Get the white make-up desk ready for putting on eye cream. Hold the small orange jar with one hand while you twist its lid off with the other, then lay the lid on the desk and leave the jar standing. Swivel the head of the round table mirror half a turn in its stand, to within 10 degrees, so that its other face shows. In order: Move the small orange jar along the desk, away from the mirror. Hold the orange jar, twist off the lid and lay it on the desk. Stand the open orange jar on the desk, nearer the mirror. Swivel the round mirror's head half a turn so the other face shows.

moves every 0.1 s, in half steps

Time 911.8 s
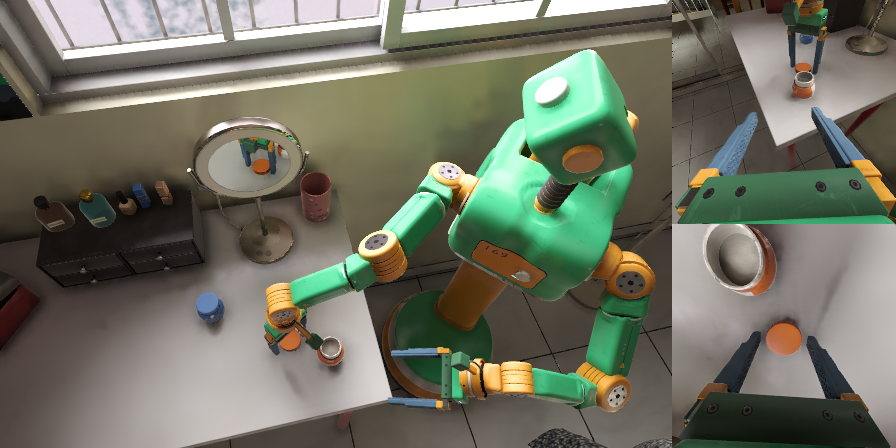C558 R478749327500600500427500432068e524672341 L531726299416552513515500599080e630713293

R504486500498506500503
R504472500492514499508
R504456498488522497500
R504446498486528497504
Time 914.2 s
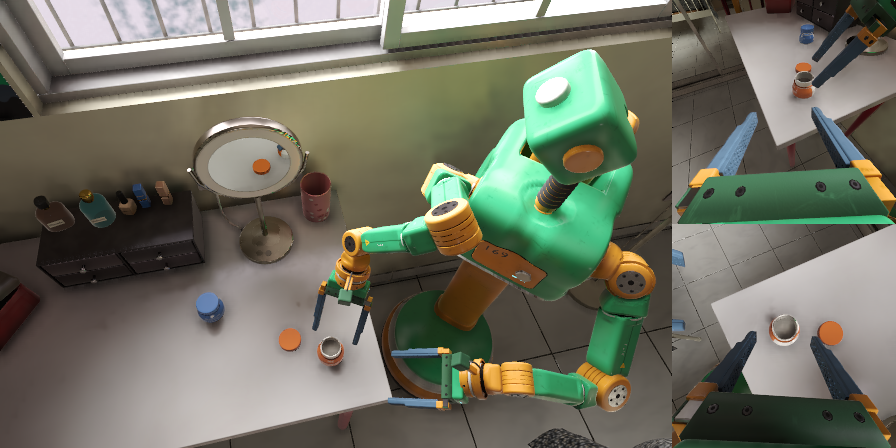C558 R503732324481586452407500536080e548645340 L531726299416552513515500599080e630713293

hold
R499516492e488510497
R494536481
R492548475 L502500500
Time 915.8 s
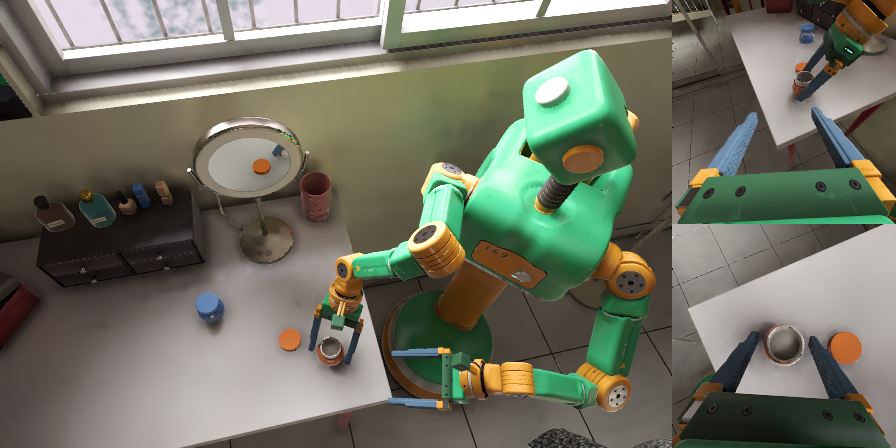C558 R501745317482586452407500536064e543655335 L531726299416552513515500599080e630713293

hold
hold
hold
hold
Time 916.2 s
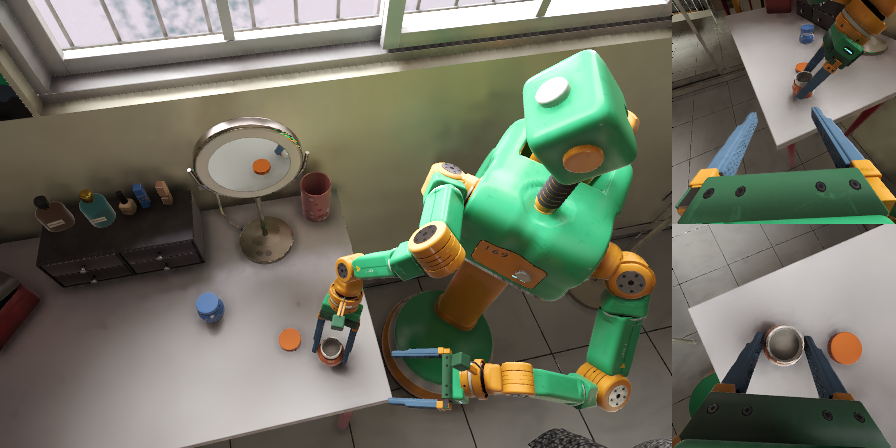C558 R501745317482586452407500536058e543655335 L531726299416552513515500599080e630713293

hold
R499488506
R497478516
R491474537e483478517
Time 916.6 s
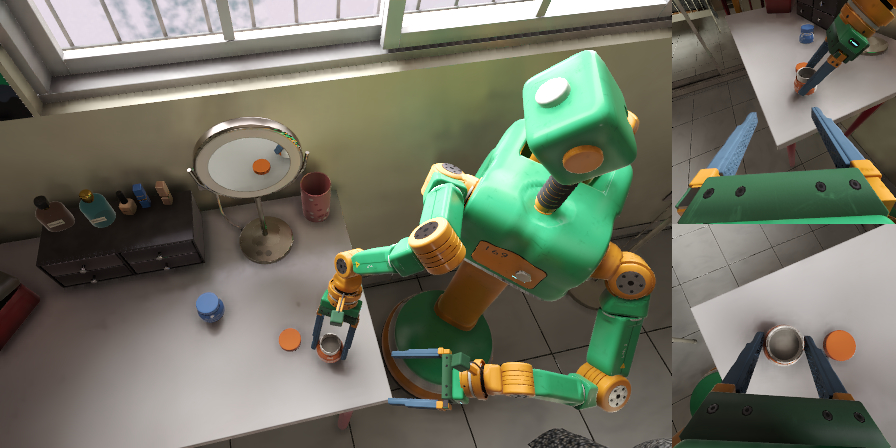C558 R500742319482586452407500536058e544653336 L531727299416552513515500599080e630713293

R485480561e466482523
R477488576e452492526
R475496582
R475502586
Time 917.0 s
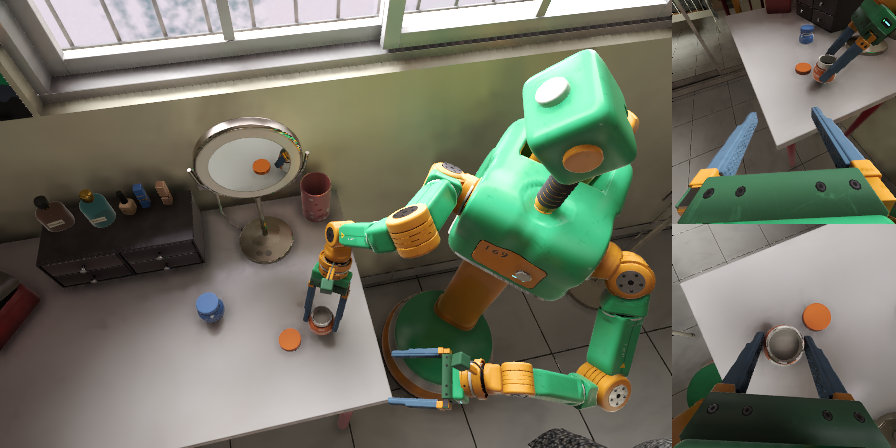C558 R495740335482585451407501536058e534651342 L531726299416552513515500599080e630713293

R477508584
R480518565
R488526543
R494522522
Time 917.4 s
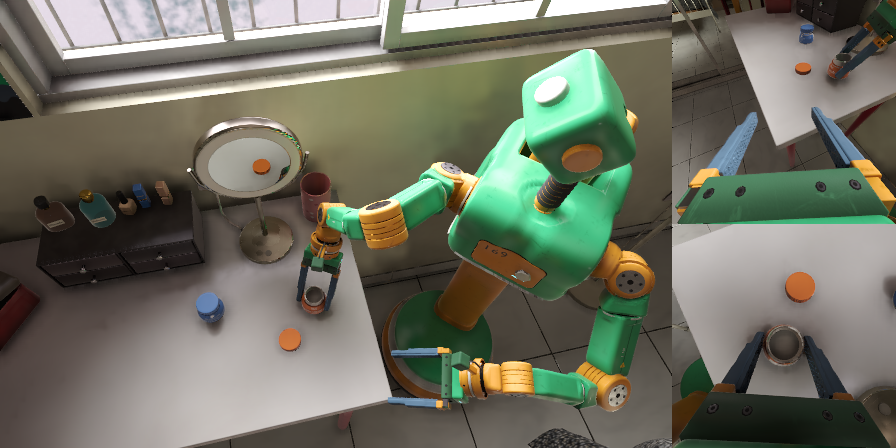C558 R491744347482585451407500536058e523655348 L531727299416552513515500599080e630713293

R499512506
R504504500500500500500
hold
hold
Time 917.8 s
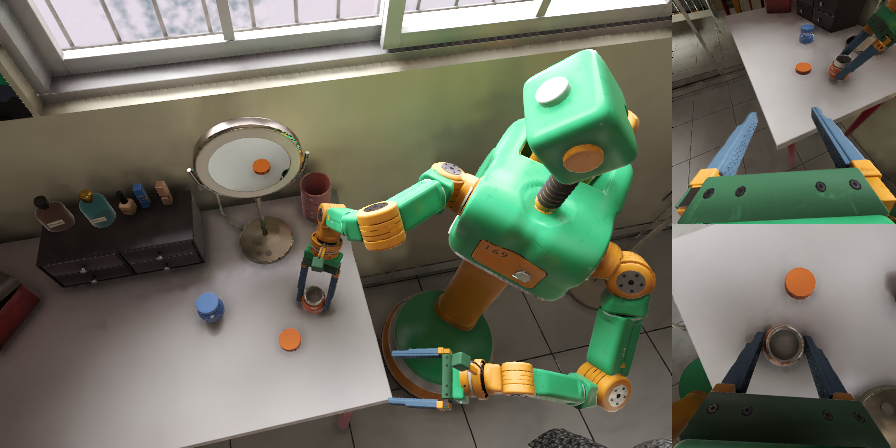C558 R491745348481586452407500536058e522657348 L531726299416552513515500599080e630713293

hold
R502502500500500500522
hold
R500500500
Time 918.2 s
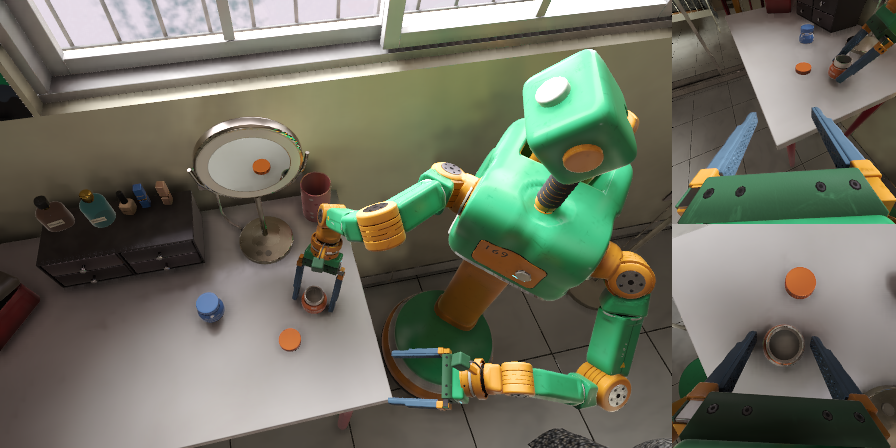C558 R491746347482586452407500536080e522657348 L531727299416552513515500599080e630713293

hold
hold
hold
R504488500
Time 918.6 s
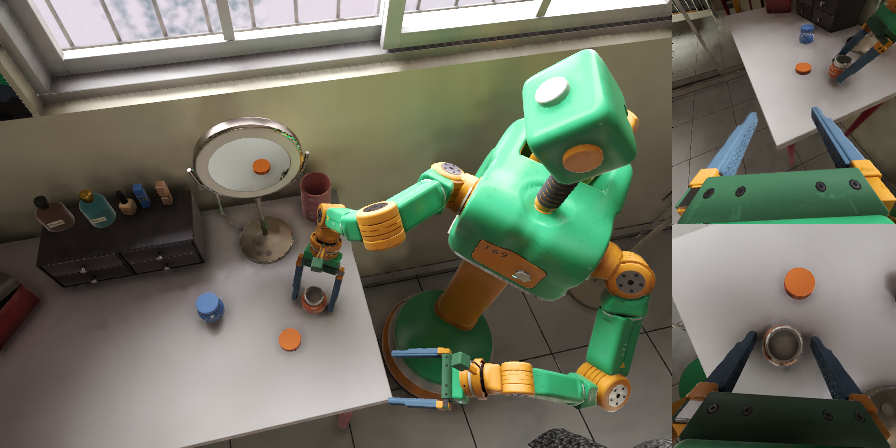C558 R491745348482586452407500536080e522657348 L531726299416552513515500599080e630713293

R504470500
R500448504500504500500e520458506
R497428510500510500500
R492416519500518500496
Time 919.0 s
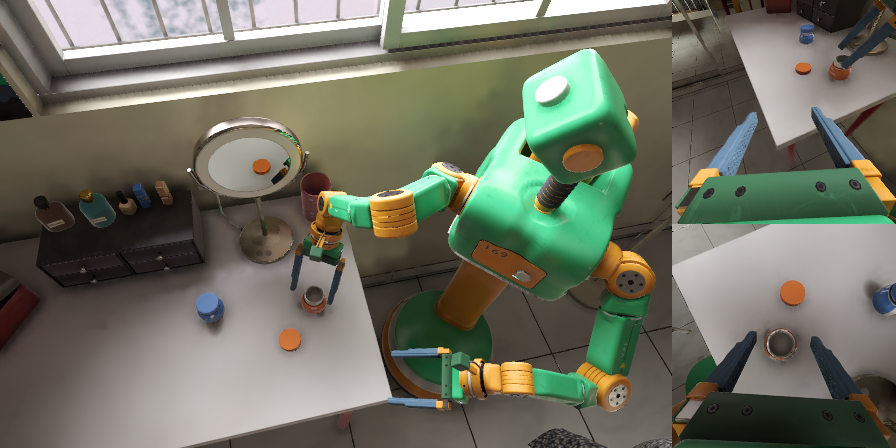C558 R490733349479586453409500541080e526649349 L531727299416552513515500599080e630713293

R488410527500526498500
R483408531500530498496
R481408533500532498500
R483410535500532498497
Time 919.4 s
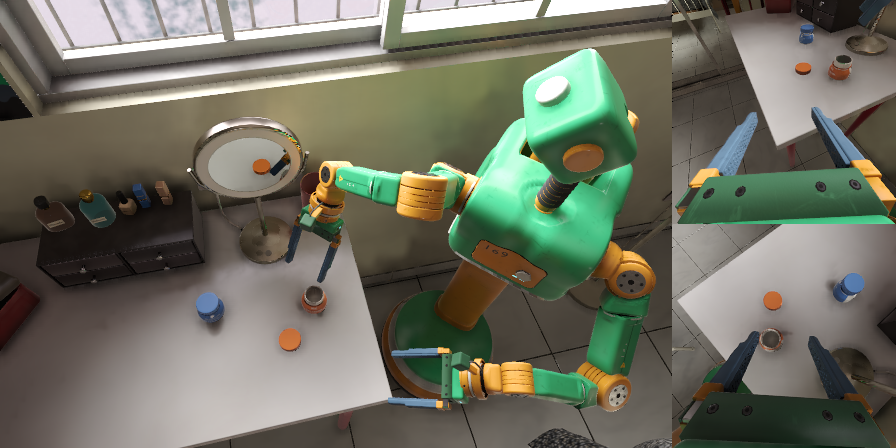C558 R486713355471586459420502560070e536638350 L531727299416552513515500599080e630713293

R483408535502534498500
R483406535502534498497
R483408535500532500500
R483408535500532500500
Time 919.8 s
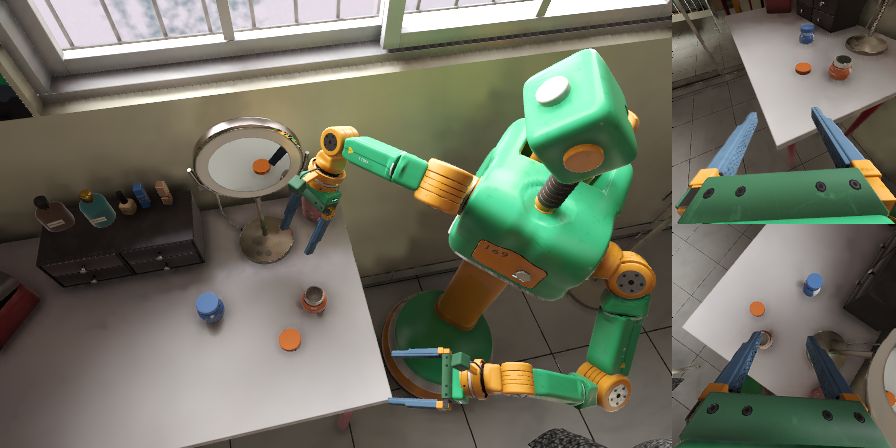C558 R482693363463587467436502577067e544634351 L531726299416552513515500599080e630713293

R483408535500534498500
R483408535502534498495
R483408537502534500500
R485418533500530500500
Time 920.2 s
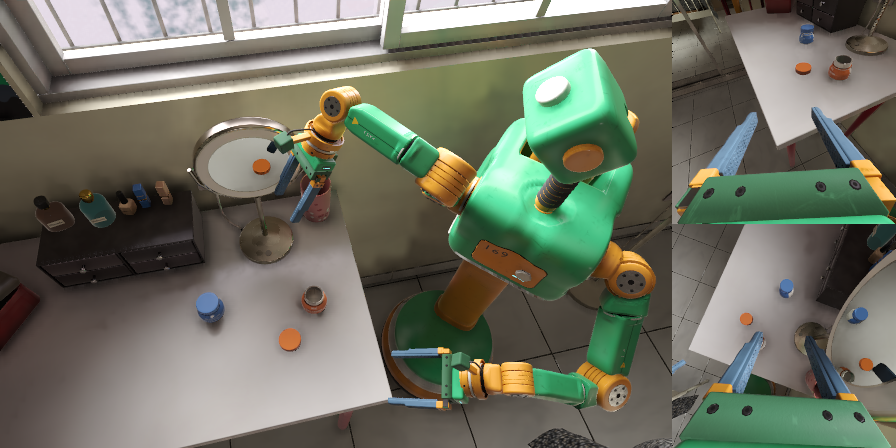C558 R478673370458588478457502590062e545632354 L531727299416552513515500599080e630713293

R490434525500524500500
R494456518500516500500
hold
R500496502500502502497
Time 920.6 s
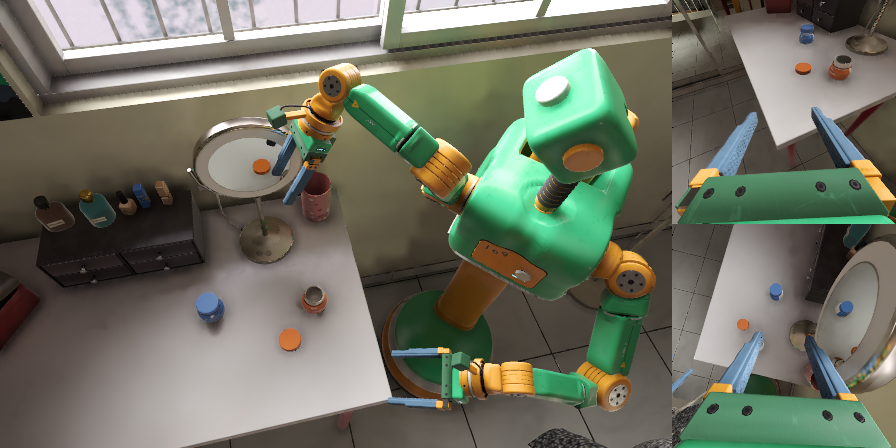C558 R477666373457588482466502594062e543630357 L531727299416552513515500599080e630713293

R500498500502500502497
R502498500
hold
hold
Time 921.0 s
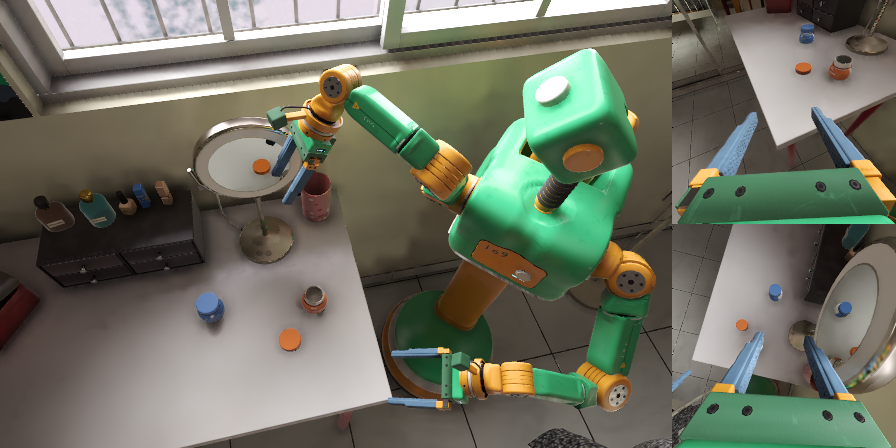C558 R477666373456588483466501594059e543630356 L531726299416552513515500599080e630713293

R499476508498502502500
R497450516498506506500
R494426526499508510500
R489408533499510512500
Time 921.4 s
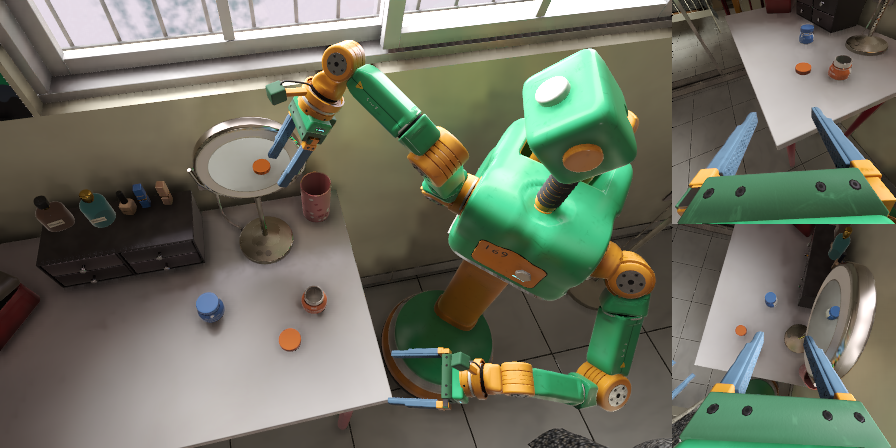C558 R475654377451586484470501595059e542628361 L531726299416552513515500599080e630713293

R486406541497512512500
R486420549497512514500
R482452567497512514500
R480488573497512514500
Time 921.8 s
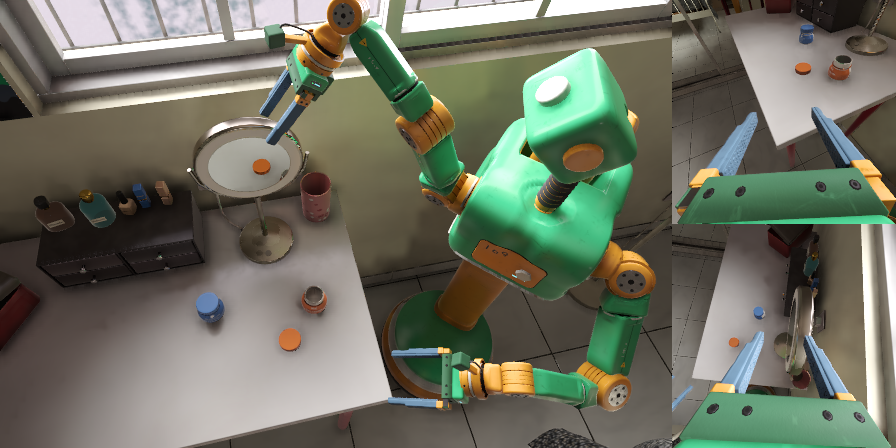C558 R471640389443581486478501598059e538625375 L531726299416552513515500599080e630713293

R470518550499508510500
R462540521501504506497
R460550501502502502497
R460552493
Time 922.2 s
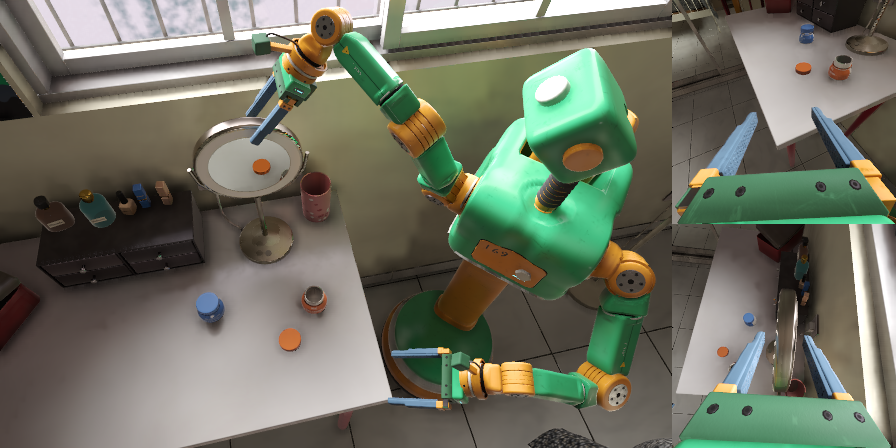C558 R463649393440579488480501598056e535627375 L531727299416552513515500599080e630713293

R468544493
R480530496
R492514499e498502498
R500504500e502500502
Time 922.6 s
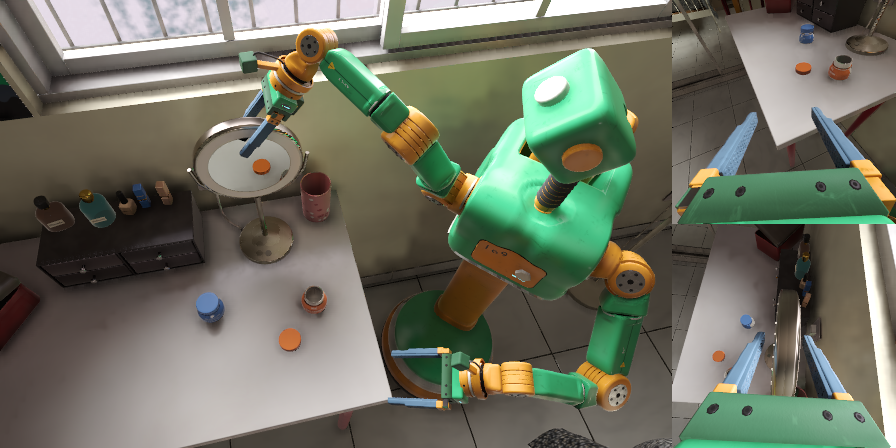C558 R458655392440579488481500598056e533629372 L531727299416552513515500599080e630713293

hold
R504500500500500500488
R502500500
hold
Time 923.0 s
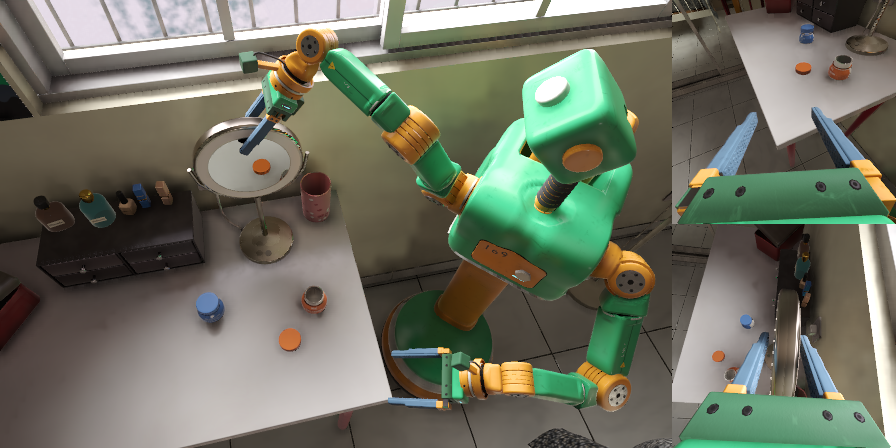C558 R458655392440579488481500598044e533629373 L531727299416552513515500599080e630713293

hold
R502498500500500502466
hold
R502500498
hold
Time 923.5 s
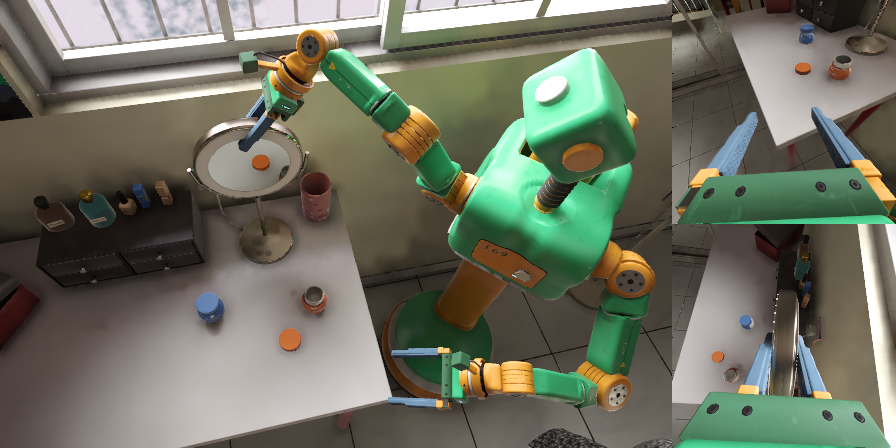C558 R458655392439579488481500598028e533629372 L531726299416552513515500599080e630713293

L502500500
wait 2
R504502494508500501500
R505502488518500504500
R505506484528500504500
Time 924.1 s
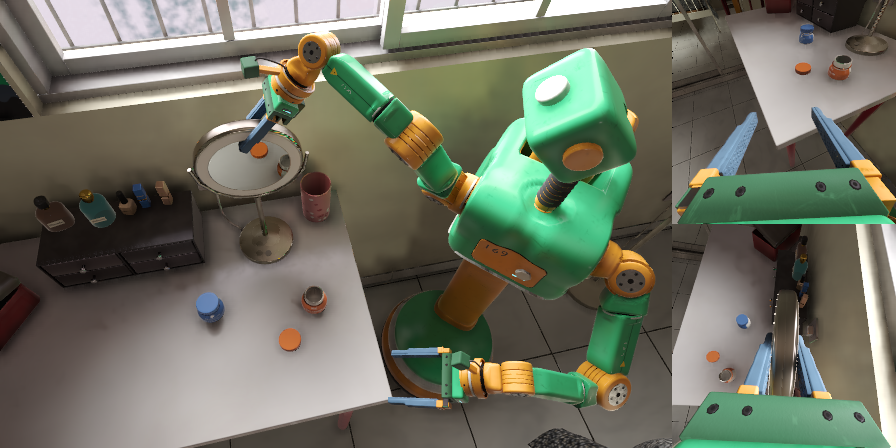C558 R458655391438578494481493598028e534629368 L531726299416552513515500599080e630713293

R506508480532500505500
R506510478534500505500
R506510478534500505500
R506512478534498505500
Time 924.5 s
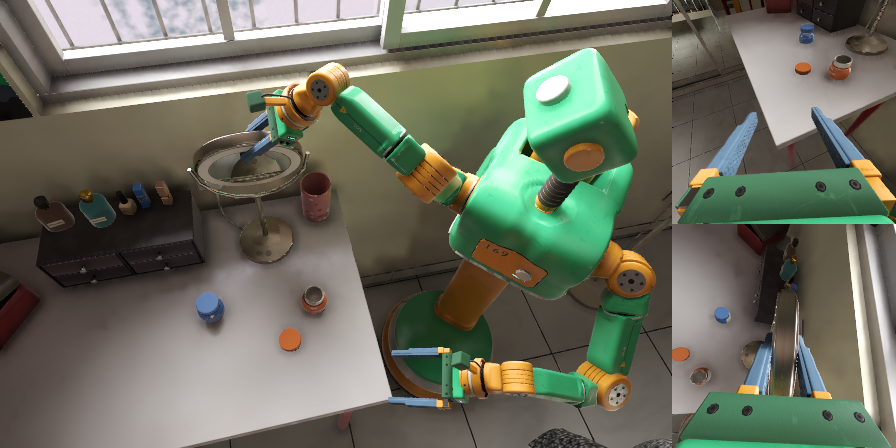C558 R459656387434574515483466592028e538634355 L531726299416552513515500599080e629713293

R506512478534498505500
R506514478534500505500
R506514478534500505500
R506516480534498505500
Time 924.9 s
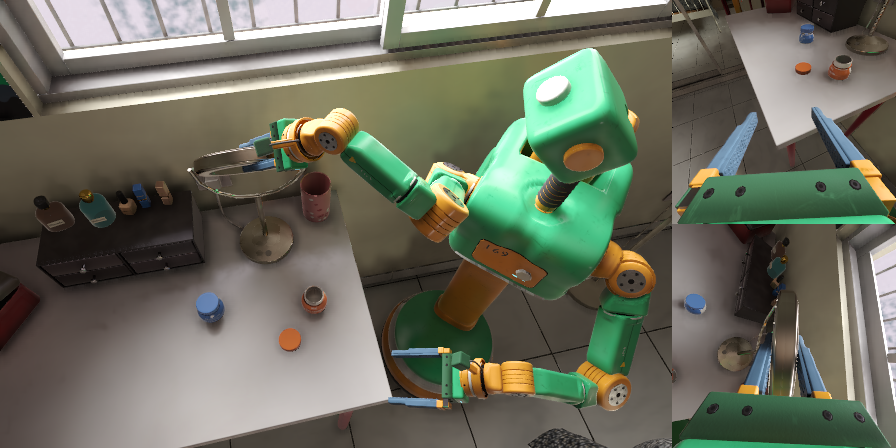C558 R460658384430563535486440579028e543643342 L531726299416552513515500599080e630713293

R506516482532498505500
R504518482532498505500e513558463
R503520484532500505500e499580464
R503522484532500505500e493596469
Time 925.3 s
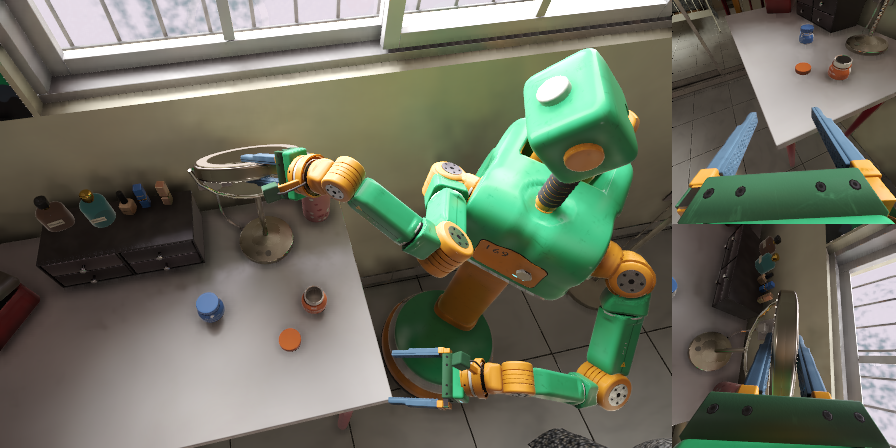C558 R461661381427547550489420559028e546657334 L531726299416552513515500599080e630713293

R503522484532500505500e492600479
R503524484532500503500e493598489
R501526488532500503500e500592498
R501526490532500503500e501584506
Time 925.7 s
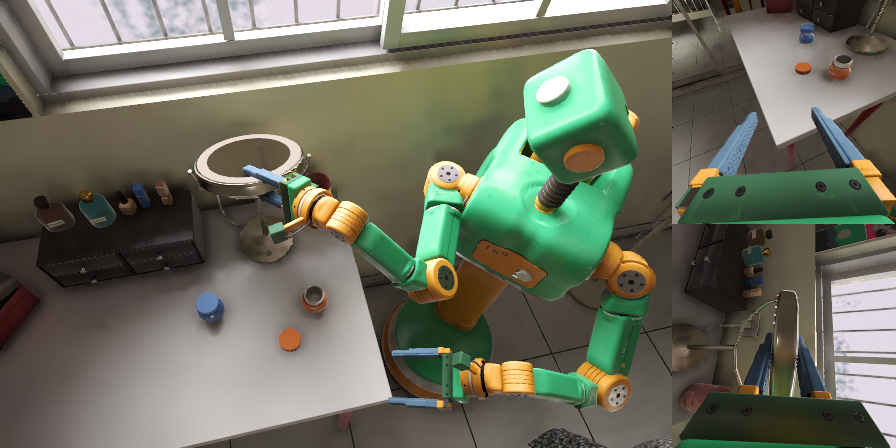C558 R461665378425526561494406534028e545680331 L532726299416552513515500599080e629713293

R501526492530500503500e501582514
R501528494530500503500e498586524
R501530494532500503500e499584532
R498530496532500503500e499582540
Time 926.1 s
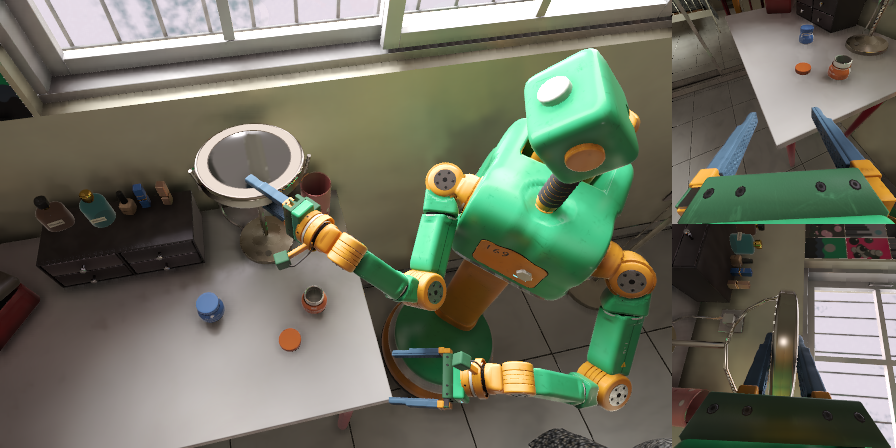C558 R462669377425504566500400506028e545699336 L532726299416552513515500599080e630713293

R498530498530500503500e496576550
R498530498530500503500e495572558
R498530500530500505500e501562558
R498530502530500505500
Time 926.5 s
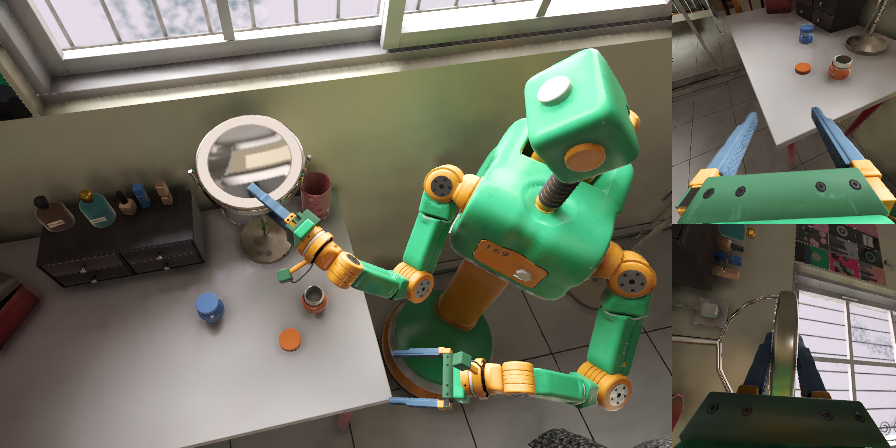C558 R461673378425482564505402478028e545715349 L532726299416552513515500599080e630713293

R498530502530500503500
R496530502530500503500
R496530504532500505500
R496530506532500505500
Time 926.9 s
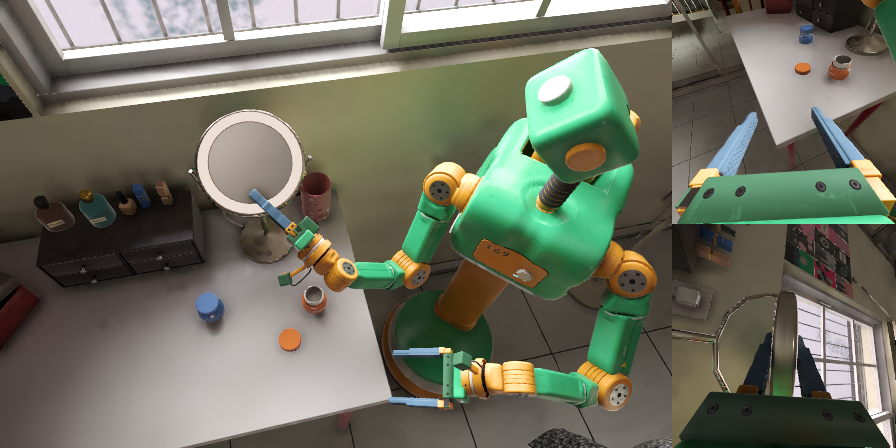C558 R461677379427461556510413453028e546724362 L532726299416552513515500599080e630713293

R496530506532500505500
R496530506530498503500
R493530507530498503500
R493532509532500503500
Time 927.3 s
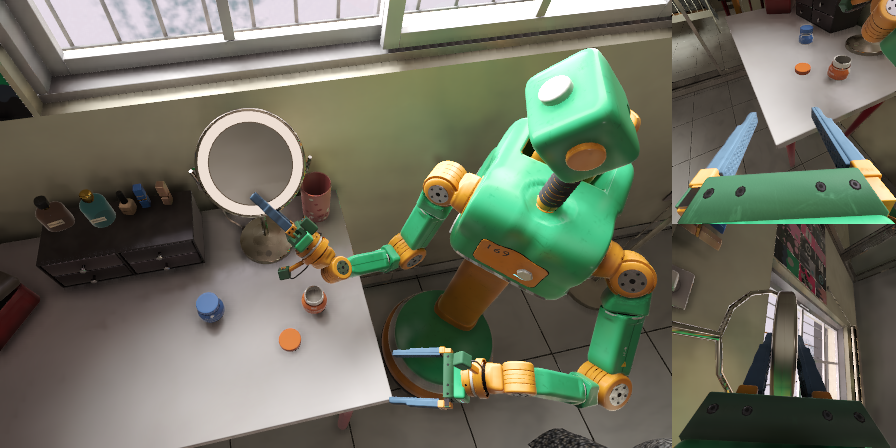C558 R461680382429444543514429431029e547729376 L532726299416552513515500599080e630713293

R493532509532500505500
R493530507526500502500
R494526503518500500500
R494524498508500499500
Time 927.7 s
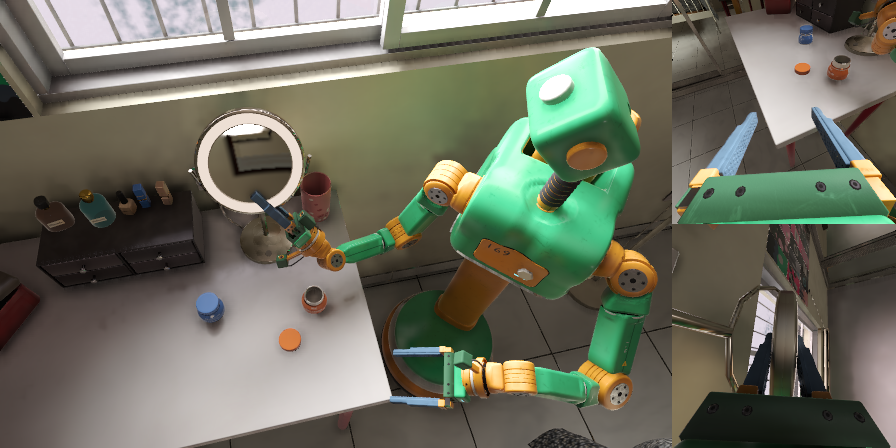C558 R460682385432433530516447417028e546729388 L532726299415552513515500599080e630713293

R497522492500498498500
hold
L496502498500500498500
hold
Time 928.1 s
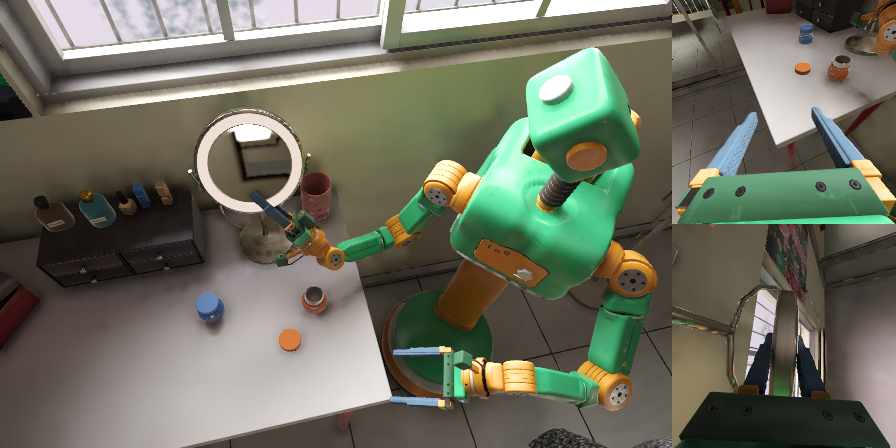C558 R460682385432432529516448416028e546729389 L532726299416552513515500599080e629713293

hold
R494504498500500500500
hold
hold
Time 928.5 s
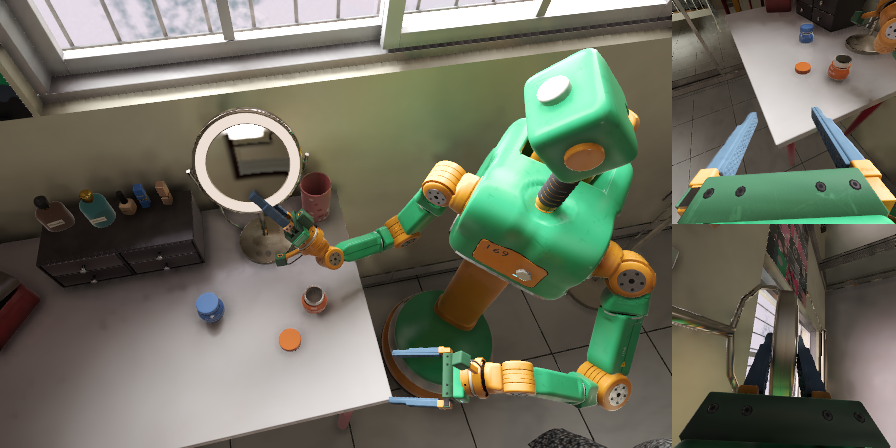C558 R460682385432433529515448416028e546729388 L532726299416553513515500599080e629713293

hold
R500504496
R498502498500500500500
hold
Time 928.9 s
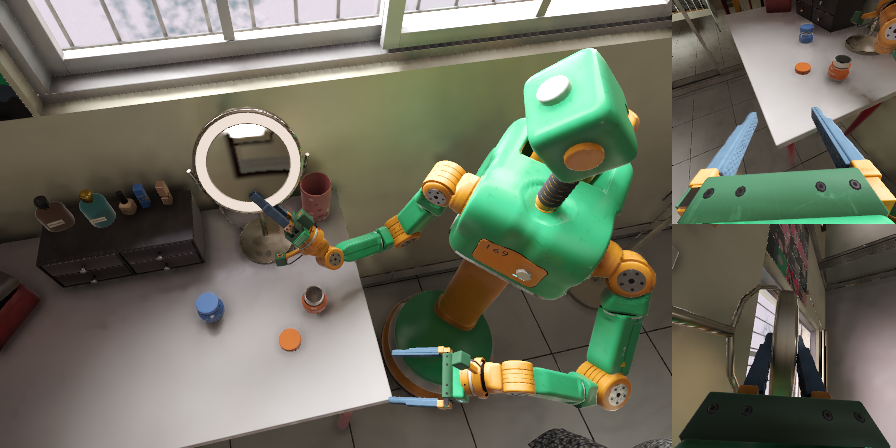C558 R460682385432433530515447416028e546729388 L531726299416553513515500599080e629713293

hold
hold
hold
R500506496500498500528
R503514492
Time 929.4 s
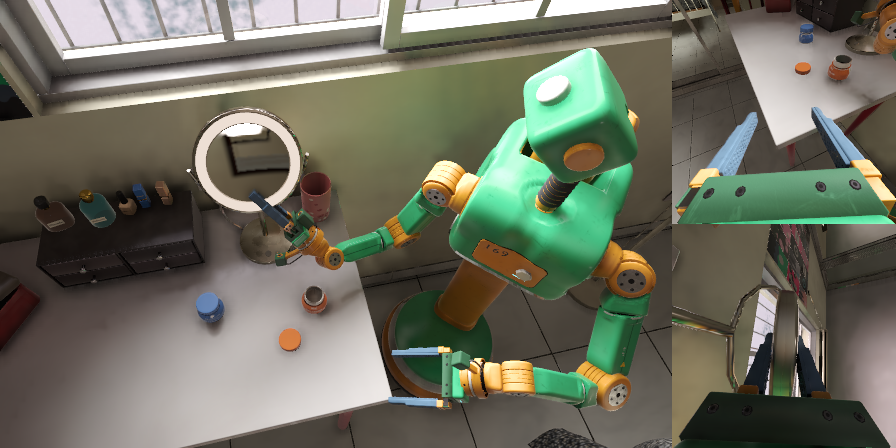C558 R460682386432433530515447416028e546729388 L531726299416553513515500599080e629713293

R501518488500496498500
R502508494
hold
hold
